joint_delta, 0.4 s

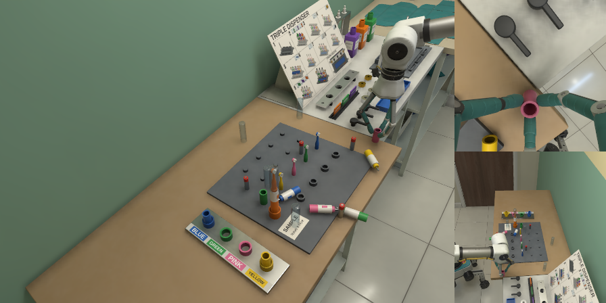R joints 78 111 -94 98 -88 72 -7, 261 -627 891, 0 0 -100, -99 11 0, 18, tips 0 -16 199, 13 8 199, -13 7 199. Torso joints 380. Base. Camera 452 269 1610, 25 -70 -67, -96 -24 -11

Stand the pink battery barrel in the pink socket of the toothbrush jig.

R514521554605487565589501t500523490i470483484m531483485 B500500500
